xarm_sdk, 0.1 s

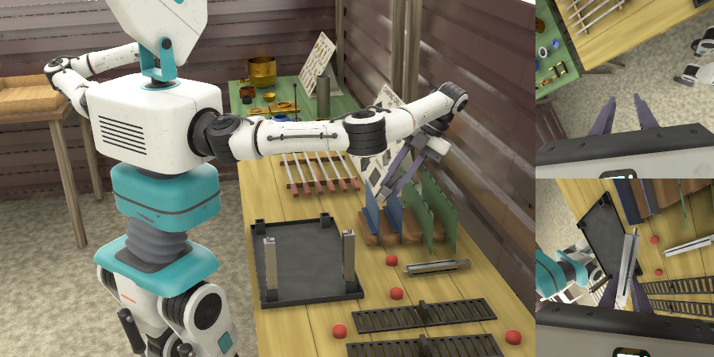R 355 -489 253, -37 38 -85, 12 -88 -45, 26. L 405 340 275, 25 0 -97, -84 -49 -21, 42. Base. Camera -848 -1127 920, 68 59 -43, 63 -77 -6
right.set_servo_cartesian([354.6, -489.5, 253.0, -151.9, 16.6, 16.4])
right.set_gripper_position(171)
left.set_servo_cartesian([404.9, 339.5, 274.7, -167.5, -6.8, -61.2])
left.set_gripper_position(277)
base.move(0.0, 0.0, 0.0)

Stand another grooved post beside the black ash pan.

right.set_servo_cartesian([350.0, -442.8, 276.7, -142.8, 10.6, 30.7])
right.set_gripper_position(0)
left.set_servo_cartesian([404.8, 339.8, 274.7, -167.5, -6.8, -61.2])
